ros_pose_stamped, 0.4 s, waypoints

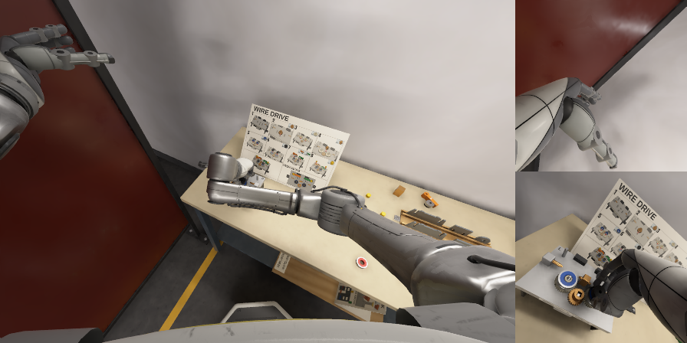R 610 34 124, 0 -1 -100, 84 -55 0, 19, tips 16 32 134, 27 66 135, 6 68 135, -11 47 60. L 552 291 634, 83 -56 -10, -56 -82 -7, 104, tips 9 10 133, 25 -112 135, 6 -113 135, -11 -113 131. Base. Camera 131 0 782, 62 -4 -78, -5 -100 0
right_pose: {position: {x: 0.6105, y: 0.0345, z: 0.1235}, orientation: {x: 0.879, y: 0.477, z: -0.002, w: 0.003}}
right_gripper: {position: 0.0187}
right_thumb: {thumb_x: 0.0155, thumb_y: 0.0322, thumb_z: 0.1340}
right_index: {index_x: 0.0268, index_y: 0.0665, index_z: 0.1351}
right_middle: {middle_x: 0.0063, middle_y: 0.0678, middle_z: 0.1354}
right_ring: {ring_x: -0.0107, ring_y: 0.0469, ring_z: 0.0601}
left_pose: {position: {x: 0.5518, y: 0.2915, z: 0.6344}, orientation: {x: 0.701, y: -0.241, z: 0.648, w: 0.174}}
left_gripper: {position: 0.1037}
left_thumb: {thumb_x: 0.0088, thumb_y: 0.0099, thumb_z: 0.1331}
left_index: {index_x: 0.0249, index_y: -0.1125, index_z: 0.1348}
left_middle: {middle_x: 0.0065, middle_y: -0.1125, middle_z: 0.1353}
left_ring: {ring_x: -0.0114, ring_y: -0.1133, ring_z: 0.1313}
base: {forward: 0.0000, left: 0.0000, turn_left: 0.000}

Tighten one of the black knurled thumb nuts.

right_pose: {position: {x: 0.6105, y: 0.0340, z: 0.1265}, orientation: {x: 0.815, y: 0.580, z: -0.003, w: 0.003}}
right_gripper: {position: 0.0223}
right_thumb: {thumb_x: 0.0152, thumb_y: 0.0302, thumb_z: 0.1333}
right_index: {index_x: 0.0269, index_y: 0.0683, index_z: 0.1352}
right_middle: {middle_x: 0.0078, middle_y: 0.0696, middle_z: 0.1356}
right_ring: {ring_x: -0.0107, ring_y: 0.0461, ring_z: 0.0601}
left_pose: {position: {x: 0.5517, y: 0.2911, z: 0.6346}, orientation: {x: 0.702, y: -0.241, z: 0.648, w: 0.173}}
